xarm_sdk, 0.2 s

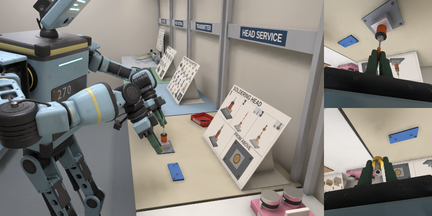R 541 -210 168, 47 4 -88, -28 95 -11, 25. L 487 73 129, 49 -18 -85, 36 93 0, 7. Base. Camera 741 -915 592, -24 90 -36, 97 24 -3
right.set_servo_cartesian([540.8, -210.3, 167.5, -172.9, 27.2, -160.2])
right.set_gripper_position(194)
left.set_servo_cartesian([487.3, 73.4, 129.0, 179.8, 31.5, 159.0])
left.set_gripper_position(57)
base.move(0.0, 0.0, 0.0)

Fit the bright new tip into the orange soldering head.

right.set_servo_cartesian([540.7, -210.0, 167.7, -172.9, 27.3, -160.2])
right.set_gripper_position(106)
left.set_servo_cartesian([487.6, 73.9, 124.1, 179.8, 31.5, 159.1])
left.set_gripper_position(1)
base.move(-0.1, -0.2, 0.0)
